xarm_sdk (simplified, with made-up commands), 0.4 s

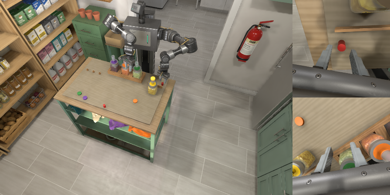R 531 -6 224, 13 -8 -99, -51 -86 0, 42. L 472 308 71, 0 0 -100, -40 -92 0, 42. Base. Camera 1609 432 1341, -58 -15 -80, -24 97 -1
right.set_servo_cartesian([531.4, -5.8, 223.8, 179.7, -9.1, -30.7])
right.set_gripper_position(322)
left.set_servo_cartesian([472.2, 308.0, 71.0, -179.9, -0.1, -23.4])
left.set_gripper_position(324)
base.move(0.0, 0.0, 0.0)

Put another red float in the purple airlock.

right.set_servo_cartesian([625.2, -51.0, 177.5, 180.2, -16.9, -19.1])
left.set_servo_cartesian([471.9, 307.8, 71.0, -179.9, -0.1, -23.4])
